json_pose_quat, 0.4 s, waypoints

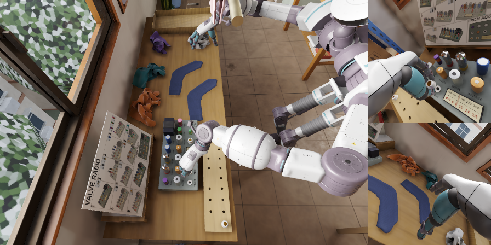R 708 -295 1052, 0 0 -100, 100 0 0, 119, tips 21 -14 152, 30 130 154, 6 130 155. L 846 428 924, 0 0 -100, -66 -75 0, 16, tips 21 -39 153, 34 -75 154, 9 -77 154. Base. Camera 817 735 1867, 4 -51 -86, -100 4 -7
{"right": {"position": [0.708, -0.295, 1.052], "rotation": [0.000, 0.707, 0.707, 0.000], "gripper": 0.119, "thumb": [0.021, -0.014, 0.152], "index": [0.030, 0.130, 0.154], "middle": [0.006, 0.130, 0.155]}, "left": {"position": [0.846, 0.428, 0.924], "rotation": [0.000, -0.936, 0.353, -0.002], "gripper": 0.016, "thumb": [0.021, -0.039, 0.153], "index": [0.034, -0.075, 0.154], "middle": [0.009, -0.077, 0.154]}, "base": [0.000, 0.000, 0.000]}

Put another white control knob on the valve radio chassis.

{"left": {"position": [0.847, 0.428, 0.895], "gripper": 0.002, "thumb": [0.022, -0.049, 0.150], "index": [0.033, -0.069, 0.153], "middle": [0.009, -0.071, 0.152]}}
